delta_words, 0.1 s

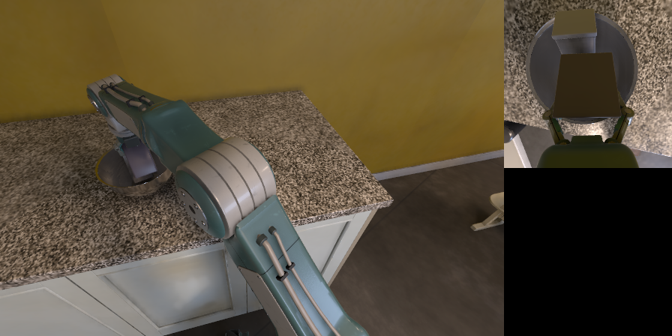R -317 422 509, -17 94 30, 86 0 51, 59. Base. Camera 1067, 0 70 72, 100 -1 0

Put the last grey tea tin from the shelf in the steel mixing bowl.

R left 10 down 24 near 2 tipaway 0 close 10 B500500500
